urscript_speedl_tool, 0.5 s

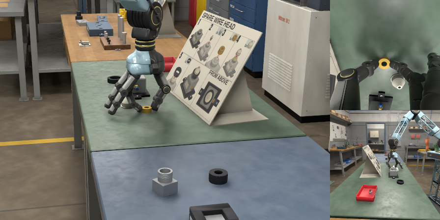R -53 534 1603, 1 100 0, -96 1 -28, 26, tips 0 -28 175, 30 111 168, 0 21 177, -30 111 168. Camera 1436, 0 32 95, 100 -1 0

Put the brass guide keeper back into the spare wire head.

speedl(in_tool([-0.010, 0.000, -0.089, 0.00, 0.00, 0.00]), a=5)
rq_move(237)
set_thumb([0.000, 0.000, 0.000])
set_index([0.000, -0.017, 0.011])
set_middle([0.000, 0.000, 0.000])
set_ring([0.000, -0.017, 0.011])
